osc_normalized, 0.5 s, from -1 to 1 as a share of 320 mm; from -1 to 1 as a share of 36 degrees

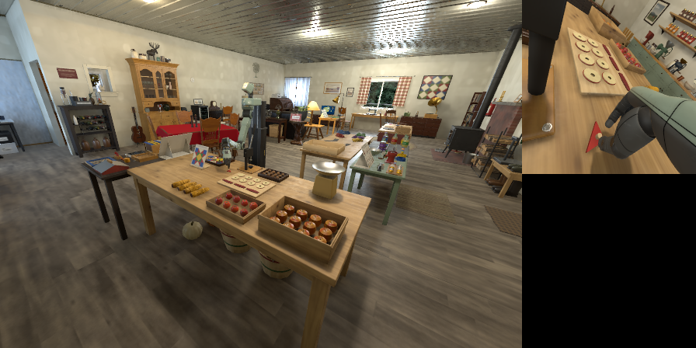R 680 240 57, 1 -1 -100, 70 71 0, 10, tips 19 36 149, 21 77 150, 8 52 89, -14 48 80. Base. Camera 2026 1592 756, -76 -53 -38, -58 81 3

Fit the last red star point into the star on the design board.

[0.003, 0.001, -0.053, 0.000, 0.000, 0.000, 0.83, 0.000, 0.000, 0.000, 0.000, 0.000, 0.000, 0.000, 0.000, 0.000, 0.000, 0.000, 0.000, 0.000, 0.000, 0.000]
